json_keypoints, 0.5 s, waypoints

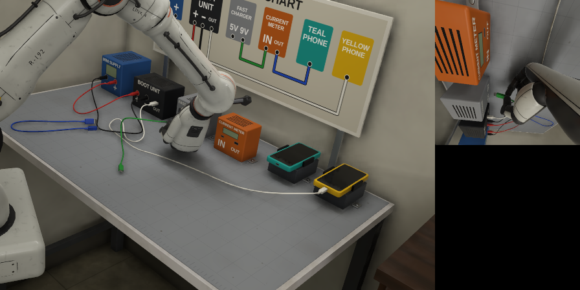R 632 358 57, 5 98 -22, -18 -21 -96, 0, tips 25 56 155, 26 77 157, 9 64 90, -14 61 80, -31 59 72. Base. Camera 60 -885 674, 45 78 -44, 89 -43 14
{"arm": {"points": [626.5, 240.7, 83.3, 634.1, 359.8, 66.9, 630.6, 355.7, 47.7], "thumb": [25.1, 56.4, 154.7], "index": [26.4, 77.1, 157.0], "middle": [9.3, 63.8, 89.8], "ring": [-14.2, 60.8, 79.9], "little": [-31.0, 59.5, 72.4]}, "base": [0.0, 0.0, 0.000]}

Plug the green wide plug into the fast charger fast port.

{"arm": {"points": [627.9, 241.8, 82.8, 635.7, 360.8, 66.7, 632.3, 356.8, 47.4], "thumb": [26.1, 60.9, 152.6], "index": [27.3, 73.2, 154.0], "middle": [9.3, 63.8, 90.6], "ring": [-14.2, 60.8, 80.9], "little": [-31.0, 59.0, 73.3]}, "base": [0.0, -0.1, 0.000]}
